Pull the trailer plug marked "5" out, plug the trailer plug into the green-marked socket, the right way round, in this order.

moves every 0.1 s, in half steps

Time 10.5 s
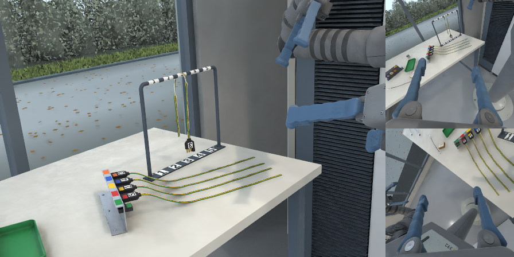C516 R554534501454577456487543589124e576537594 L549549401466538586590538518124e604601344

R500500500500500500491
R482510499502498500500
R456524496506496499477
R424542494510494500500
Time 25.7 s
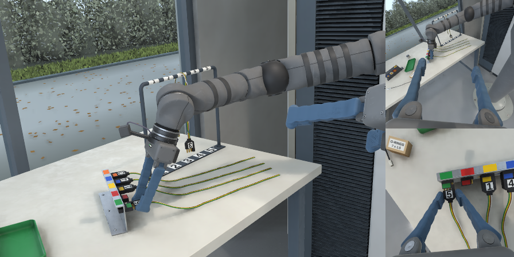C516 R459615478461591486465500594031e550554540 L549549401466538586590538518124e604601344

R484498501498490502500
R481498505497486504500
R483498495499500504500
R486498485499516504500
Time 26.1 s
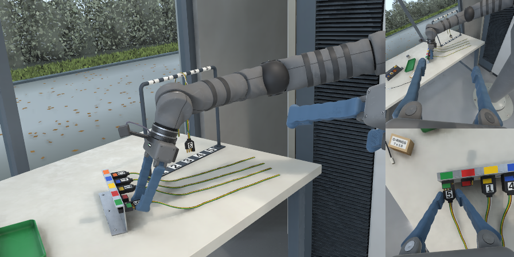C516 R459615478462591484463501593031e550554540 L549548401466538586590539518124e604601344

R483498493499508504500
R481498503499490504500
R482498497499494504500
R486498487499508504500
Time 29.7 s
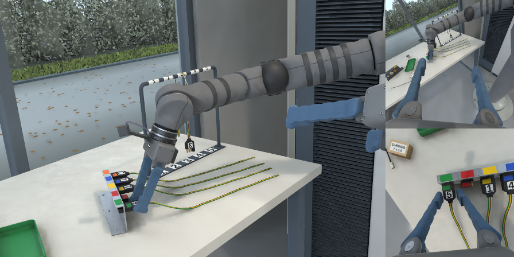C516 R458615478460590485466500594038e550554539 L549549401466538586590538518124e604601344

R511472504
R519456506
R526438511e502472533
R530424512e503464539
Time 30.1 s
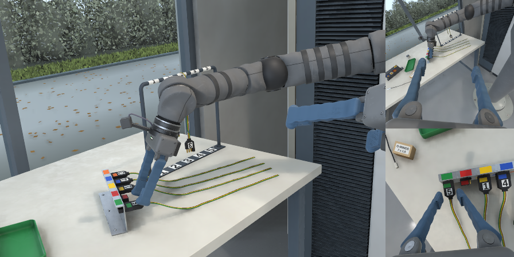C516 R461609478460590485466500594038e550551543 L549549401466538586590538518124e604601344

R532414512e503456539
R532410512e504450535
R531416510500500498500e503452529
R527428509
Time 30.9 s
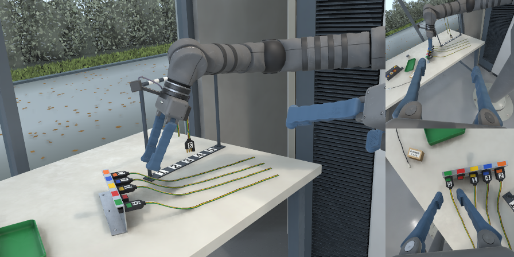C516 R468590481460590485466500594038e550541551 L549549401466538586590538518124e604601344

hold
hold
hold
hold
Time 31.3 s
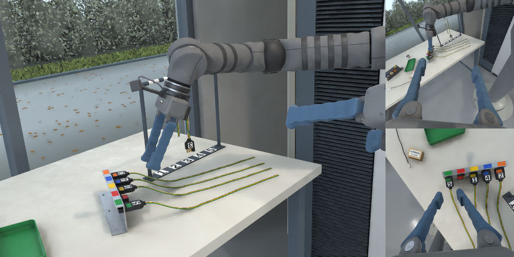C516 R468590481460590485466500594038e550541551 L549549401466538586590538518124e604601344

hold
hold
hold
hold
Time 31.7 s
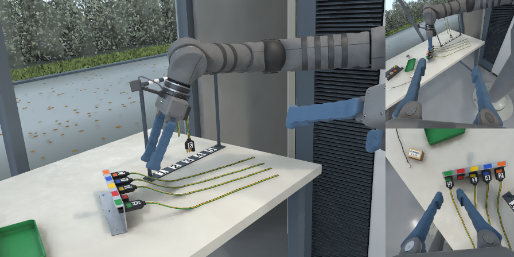C516 R468590481460590485466500594038e550541551 L549549401466538586590538518124e604601344

done
